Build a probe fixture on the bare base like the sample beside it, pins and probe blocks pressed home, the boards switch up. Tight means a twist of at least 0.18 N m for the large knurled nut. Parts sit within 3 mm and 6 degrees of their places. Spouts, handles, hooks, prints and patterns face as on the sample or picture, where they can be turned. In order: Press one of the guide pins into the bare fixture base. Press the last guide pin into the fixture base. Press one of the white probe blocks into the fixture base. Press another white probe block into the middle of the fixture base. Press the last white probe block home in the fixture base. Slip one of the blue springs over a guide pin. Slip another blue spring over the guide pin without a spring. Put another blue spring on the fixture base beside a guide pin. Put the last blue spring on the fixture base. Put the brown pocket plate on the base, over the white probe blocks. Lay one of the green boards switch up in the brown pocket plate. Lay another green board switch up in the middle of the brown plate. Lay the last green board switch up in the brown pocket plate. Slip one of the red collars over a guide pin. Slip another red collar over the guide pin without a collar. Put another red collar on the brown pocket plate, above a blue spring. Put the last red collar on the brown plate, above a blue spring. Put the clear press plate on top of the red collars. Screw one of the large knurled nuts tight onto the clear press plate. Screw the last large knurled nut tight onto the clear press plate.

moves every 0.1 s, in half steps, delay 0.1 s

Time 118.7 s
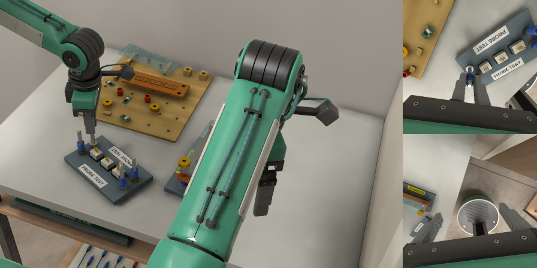C543 R530658388499600499516500401110e492638312 L448713476499600499501499400016e366629508

L498530498500500500497
L500514500500500500497
L500502498500500500497
L498498498500500500497
L498498498500500500497
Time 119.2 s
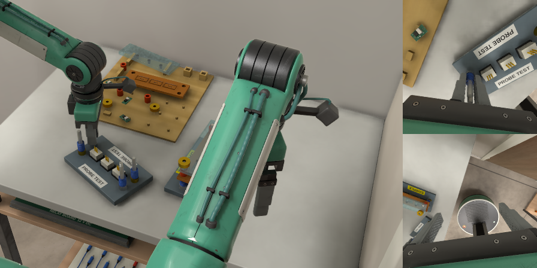C543 R530658389499600499516500401110e492638312 L448721476498600499501499400015e366633505

L498498498500500500497
L498498498500500498508
hold
L498498498502500500500
hold
hold
